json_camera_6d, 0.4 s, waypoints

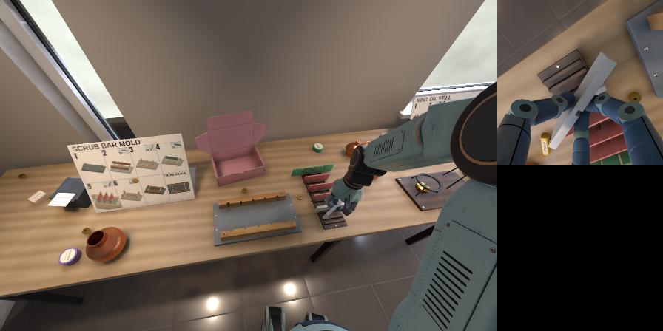R 324 148 686, 0 64 77, -60 -61 51, 8, tips 0 -15 147, 8 7 145, -8 7 145. Base. Head 8 50. Camera 746, 0 -64 -77
{"arm": {"position": [0.324, 0.148, 0.686], "rotation": [-0.798, 0.464, -0.383, -0.602, -0.612, 0.512], "gripper": 0.008, "thumb": [0.000, -0.015, 0.147], "index": [0.008, 0.007, 0.145], "middle": [-0.008, 0.007, 0.145]}, "base": [0.000, 0.000, 0.000], "head": [0.141, 0.871]}

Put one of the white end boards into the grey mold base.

{"arm": {"position": [0.231, 0.136, 0.688], "rotation": [-0.460, 0.674, -0.577, -0.888, -0.356, 0.292], "gripper": 0.000, "thumb": [0.000, -0.008, 0.143], "index": [0.004, 0.003, 0.142], "middle": [-0.004, 0.003, 0.142]}, "base": [0.000, 0.000, 0.000], "head": [0.141, 0.871]}
